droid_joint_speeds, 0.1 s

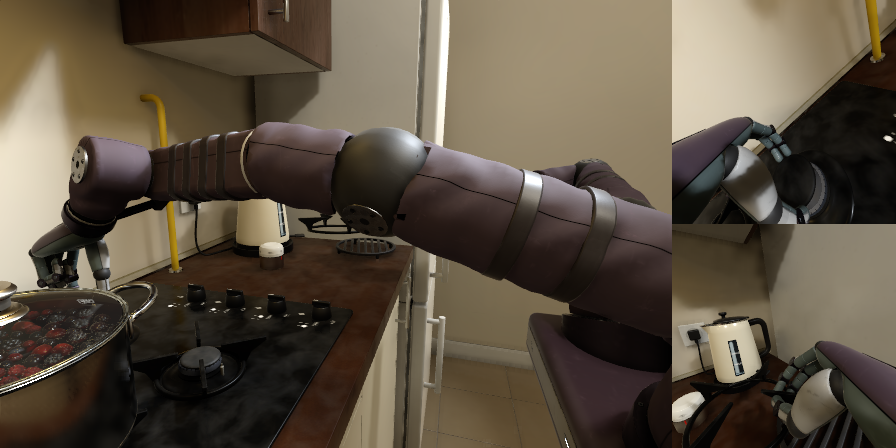R joints 105 60 89 131 -157 42 132, 589 -450 105, 69 28 -66, 56 -79 26, 0, tips 18 40 136, 21 55 139, 3 50 141, -14 52 134, -27 53 121. L joints -3 67 23 39 -52 45 17, 879 131 63, 5 0 -100, -99 14 -5, 67, tips 15 0 140, 24 -81 141, 6 -82 141, -9 -37 57, -23 -35 52. Torso joints 500. Camera 336 550 314, 29 -93 -21, -95 -30 0

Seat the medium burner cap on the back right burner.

[0.00, 0.00, 0.00, 0.00, 0.00, 0.00, 0.00, 1.00, 0.000, 0.000, 0.000, 0.000, 0.000, 0.000, 0.000, 0.000, 0.000, 0.000, 0.000, 0.000, 0.000, 0.000, 0.000, 0.00, 0.00, 0.00, 0.00, 0.00, 0.00, 0.00, 0.55, 0.000, 0.000, 0.000, 0.000, 0.000, 0.000, 0.000, 0.000, 0.000, 0.000, 0.000, 0.000, 0.000, 0.000, 0.000, 0.000]
